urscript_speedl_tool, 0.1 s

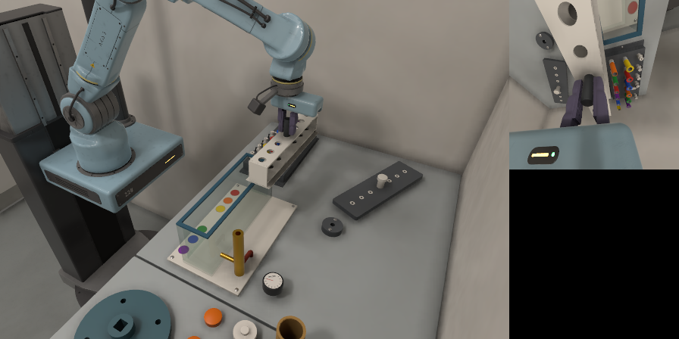R 69 417 690, 0 100 0, -85 0 52, 15. Camera 1464, 0 62 79, 100 0 0

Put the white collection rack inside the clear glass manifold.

speedl(in_tool([0.221, 0.079, -0.038, 0.01, -0.01, -0.09]), a=5)
rq_move(255)
